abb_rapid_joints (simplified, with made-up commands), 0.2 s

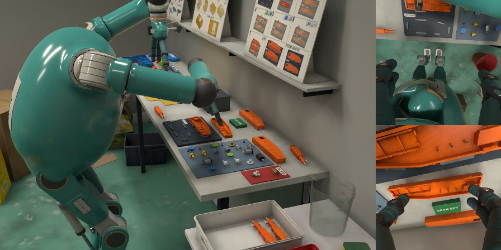R joints 89 33 -67 97 53 -90 -1, 538 -11 50, 36 -2 -93, 16 99 4, 96, tips 0 -57 145, 12 56 147, -12 56 147. L joints 131 33 -63 107 -63 97 18, 298 -60 311, 0 0 -100, 0 -100 0, 126, tips 0 75 145, 12 -74 147, -12 -74 147. Torso joints 431. Base. Camera -22 -1415 661, 27 88 -39, 95 -30 -2
T_ROB_R: MoveAbsJ [88.7,32.8,-66.7,96.6,53.1,-90.4,-0.9], v10, fine, tool0;
T_ROB_R: g_MoveTo 95.7;
T_ROB_R: Set_thumb [0.0,-57.2,145.4];
T_ROB_R: Set_index [11.5,55.7,146.9];
T_ROB_R: Set_middle [-11.5,55.6,146.7];
T_ROB_L: MoveAbsJ [130.8,33.0,-63.3,107.4,-63.1,96.8,17.6], v10, fine, tool0;
T_ROB_L: g_MoveTo 126.1;
T_ROB_L: Set_thumb [0.0,75.1,145.4];
T_ROB_L: Set_index [11.5,-74.1,146.5];
T_ROB_L: Set_middle [-11.5,-74.1,146.5];
Set_torso [430.5];
Set_base [0.0,0.0,0.0];

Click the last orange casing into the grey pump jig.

T_ROB_R: MoveAbsJ [88.6,32.8,-66.8,96.5,53.0,-90.3,-0.9], v10, fine, tool0;
T_ROB_R: g_MoveTo 96.1;
T_ROB_R: Set_thumb [0.0,-57.4,145.3];
T_ROB_R: Set_index [11.5,56.1,147.0];
T_ROB_R: Set_middle [-11.5,56.0,147.0];
